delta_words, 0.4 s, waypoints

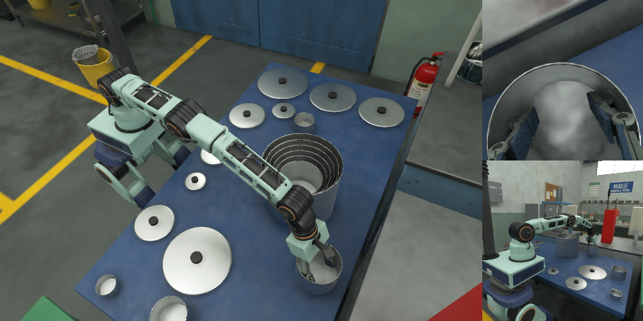R 144 912 332, 27 93 -24, -67 0 -75, 71. Base. Camera 971, -7 77 64, 100 9 0

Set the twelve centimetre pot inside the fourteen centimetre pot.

R left 44 up 4 away 40 tipaway 0 open 3
